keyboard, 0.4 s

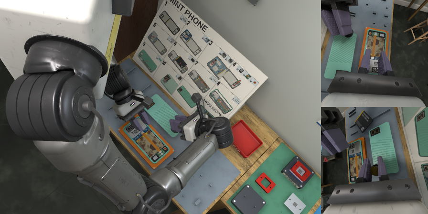R 166 991 361, -65 66 39, 70 31 65, 18. L 48 971 346, 52 65 -56, -73 0 -68, 23. Base. Camera 1054, 10 92 39, 99 -11 0

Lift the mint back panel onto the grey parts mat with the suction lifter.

R> a50 r7 s41 i3 l3 x18
